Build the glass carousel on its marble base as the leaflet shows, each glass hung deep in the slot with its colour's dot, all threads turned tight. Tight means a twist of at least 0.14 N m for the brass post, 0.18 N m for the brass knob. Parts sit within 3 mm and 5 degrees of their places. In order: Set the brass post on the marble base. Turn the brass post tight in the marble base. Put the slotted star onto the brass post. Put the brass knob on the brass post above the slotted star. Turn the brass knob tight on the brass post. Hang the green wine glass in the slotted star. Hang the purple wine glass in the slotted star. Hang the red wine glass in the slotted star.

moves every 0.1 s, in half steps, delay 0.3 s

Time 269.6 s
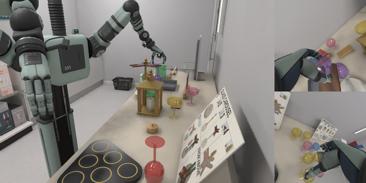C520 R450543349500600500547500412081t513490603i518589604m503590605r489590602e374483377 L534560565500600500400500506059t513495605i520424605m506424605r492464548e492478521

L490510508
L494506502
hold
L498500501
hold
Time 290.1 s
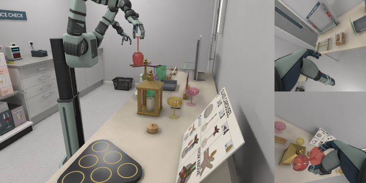C520 R499517530500600500562500422056t513505604i520574605m505574606r492536548e426457522 L470541717500600500410500456078t512506604i520415605m506415605r492466555e449468652

R455574561503502501500
R459578562503502501500
R463578561500504500500t499507500m501498499
R466580562
R470578563e556530560
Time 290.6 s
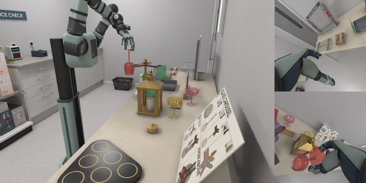C520 R485536546500600500561500421056t513505604i520574605m505574606r492536548e427458526 L470541717500600500410500456078t512506604i520415605m506415605r492466555e449468652

R482568559503502501500e555536558
R494558551e542534558
R506538536502502499500e526526546
R512518523e516518530
R508504510t502507500e507510515
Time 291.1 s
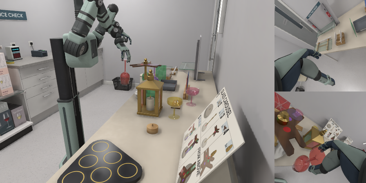C520 R478557563500600500559500419056t512505604i520574605m506574605r492536548e439464541 L470541717500600500410500456078t512506604i520415605m506415605r492466555e449468652

hold
hold
hold
hold
hold
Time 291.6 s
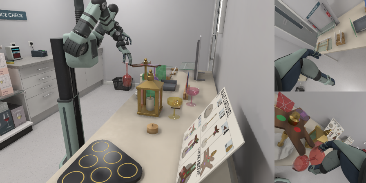C520 R480561568500600500559500419056t513505604i520574605m506574605r492536548e443468548 L470541717500600500410500456078t512506604i520415605m506415605r492466555e449468651

R499500498
R502498499
hold
hold
hold
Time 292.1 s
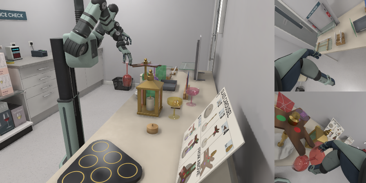C520 R481561568500600500559500419056t513505604i520574605m506574605r492536548e443468548 L470541717500600500410500456078t512506604i520415605m506415605r492466555e449468651

Re510506499
R497500497e527516491
Re541524484
Re545528483
R501498497e537526490
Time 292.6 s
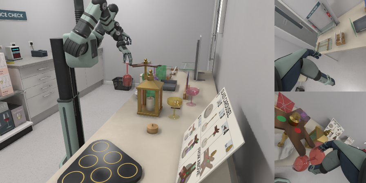C520 R481561568500600500559500419056t513505604i520574605m506574605r492536548e443468548 L470541717500600500410500456078t512506604i520415605m506415605r492466555e449468651

R511498501e516514503
R519498506e501506515
R527498512
R533498512
R538500513
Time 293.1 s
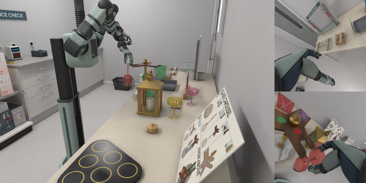C520 R484561569500600500559500419056t513505604i520574605m506574605r492536548e452474545 L470541717500600500410500456078t512506604i520415605m506415605r492466555e449468652

R536502513
R531504511
R524506509
R514508504e513518513
R504510501e515518506
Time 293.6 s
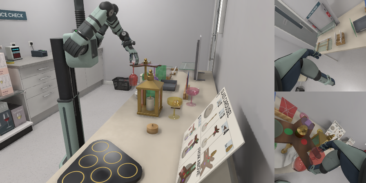C520 R493561573500600500559500419056t513505604i520574605m506574605r492536548e453477550 L470541717500600500410500456078t512506604i520415605m506415605r492466555e449468651

Re509512503
hold
R497500497500500500500
hold
hold
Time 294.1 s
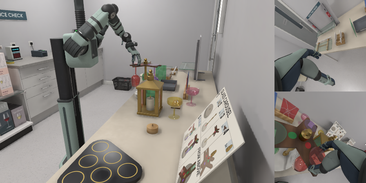C520 R496563574500600500559500419056t513505604i520574605m506574605r492536548e455479551 L470541717500600500410500456078t512506604i520415605m506415605r492466555e449468651

R497500499t500506500m499498500
Rt500503500i500498500m500499500
Rt500499500i500501500m501500500
Rm500501500
Ri500501500m500501500
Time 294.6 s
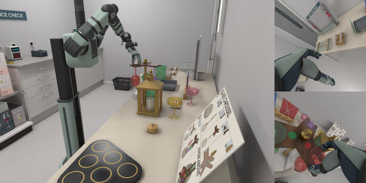C520 R496563574500600500559500419056t513505604i520574605m505574605r492536548e455479551 L470541717500600500410500456078t512506604i520415605m506415605r492466555e449468651

Rt500499500i500501500m500502500
Rt500498500i500502500m500503500
Rt500494500i500505500m500507500r500499501
Rt500490499i500508500m500512500r500499504
Rt500492500i500507500m500509501r500498505
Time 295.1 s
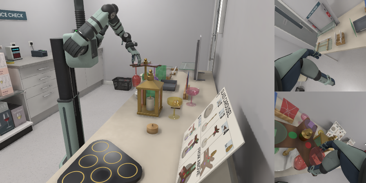C520 R496563574500600500559500419060t513502604i520576605m506575604r492536548e455479551 L470541717500600500410500456078t512506604i520415605m506415605r492466555e449468651

R497498497t500496500m500504500r500499505
Rr500499504
hold
hold
hold
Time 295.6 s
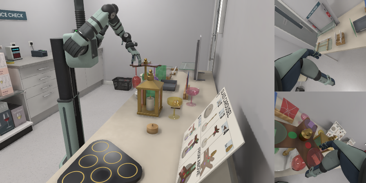C520 R496563574500600500559500419079t513493604i520585605m506585605r492534553e455479551 L470541717500600500410500456078t512506604i520415605m506415605r492466555e449468651

R497498499
hold
hold
R497480497e487488504
R497460497e473476502
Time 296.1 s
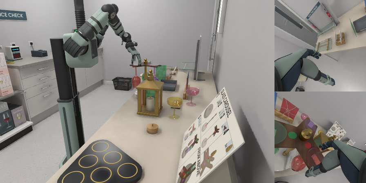C520 R496563574500600500559500419078t513494604i520585605m506585605r492534555e455479551 L470541717500600500410500456078t512506604i520415605m506415605r492466555e449468651

R489444499e463468504
R480440504e454464507
R463452510e444462514
R444468514e438466516
R428474519e441472513
R423474521e437474513
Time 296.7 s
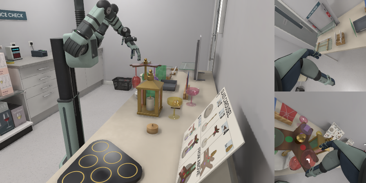C520 R494553574500600500559500419078t513494604i520585605m506585605r492534555e447472551 L470540717500600500410500456078t512506604i520415605m506415605r492466555e449468651

R434478516e446480509
R449484511
R472492505
hold
hold
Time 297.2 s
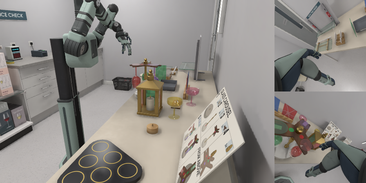C520 R477545579501600500559499419078t513494604i520585605m506585605r492534555e431464554 L470541717500600500410500456078t512506604i520415605m506415605r492466555e449468651

hold
hold
hold
hold
hold
